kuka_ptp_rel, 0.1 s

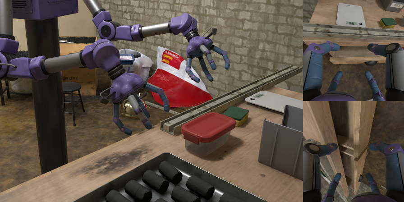R joints 3 21 104 43 -84 -82, 634 -364 832, 58 1 -82, -30 93 -20, 135, tips 0 -77 179, 77 0 179, 0 77 179, -77 0 179. L joints 34 -10 70 41 -78 131, 814 41 911, 56 -46 -69, 10 -79 60, 122, tips 0 71 179, 70 0 179, 0 -70 179, -70 0 179. Camera 903 -1337 1297, -24 90 -37, 96 27 4

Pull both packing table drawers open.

R: PTP_REL {A1 -0.14, A2 -0.84, A3 -2.12, A4 -1.44, A5 2.64, A6 -1.79}
R: GRIP(134.9)
L: GRIP(122.3)
